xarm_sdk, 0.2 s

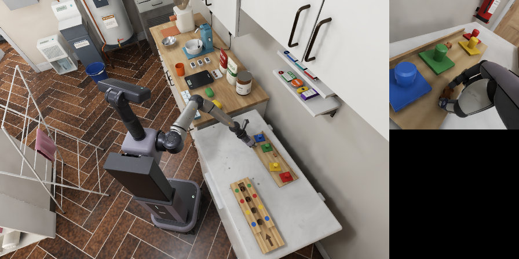R 298 -596 24, 26 -35 -90, -76 -65 3, 12, tips 12 23 104, 13 57 105, 6 38 53, -8 35 47. Base. Camera -449 -487 1267, 54 20 -82, 18 -98 -12
arm.set_servo_cartesian([298.1, -595.8, 24.0, 178.0, -25.4, -48.7])
arm.set_gripper_position(124)
arm.move_thumb(12.3, 22.8, 104.3)
arm.move_index(13.3, 56.5, 105.1)
arm.move_middle(5.6, 37.7, 53.2)
arm.move_ring(-8.1, 34.6, 47.4)
base.move(0.0, 0.0, 0.0)

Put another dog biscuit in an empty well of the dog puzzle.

arm.set_servo_cartesian([293.8, -596.3, 49.9, 178.0, -25.4, -48.7])
arm.set_gripper_position(0)
arm.move_thumb(12.7, 33.3, 101.3)
arm.move_index(13.9, 46.3, 101.9)
arm.move_middle(5.7, 37.7, 52.2)
arm.move_ring(-9.1, 35.6, 46.5)
